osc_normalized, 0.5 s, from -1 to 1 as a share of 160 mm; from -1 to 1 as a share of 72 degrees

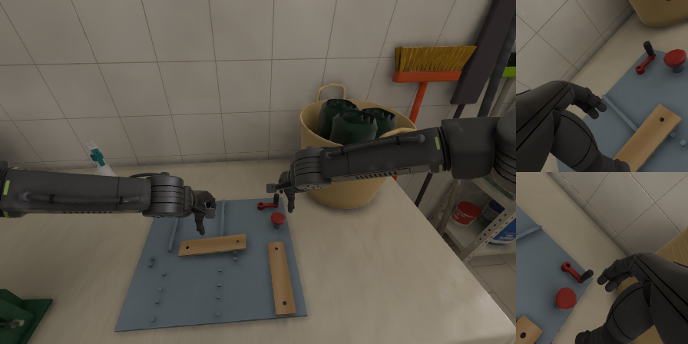R 568 -118 212, -1 -1 -100, 100 6 -1, 60, tips 13 3 104, 20 76 105, 5 75 105, -8 34 56, -18 33 50. L 532 97 192, -2 -6 -100, -98 20 0, 63, tips 13 -2 104, 20 -77 105, 5 -77 105, -9 -34 56, -18 -33 50. Base. Camera 141 -7 663, 77 -6 -63, -7 -100 0

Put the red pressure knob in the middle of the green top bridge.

[0.288, 0.029, -0.522, 0.003, -0.002, 0.146, -0.49, 0.000, 0.000, 0.000, 0.000, 0.000, 0.000, 0.000, 0.000, 0.000, 0.000, 0.000, 0.000, 0.000, 0.000, 0.000, 0.145, 0.033, -0.553, -0.018, 0.004, 0.113, -0.56, 0.000, 0.000, 0.000, 0.000, 0.000, 0.000, 0.000, 0.000, 0.000, 0.000, 0.000, 0.000, 0.000, 0.000, 0.000, 0.000, 0.000, 0.000]
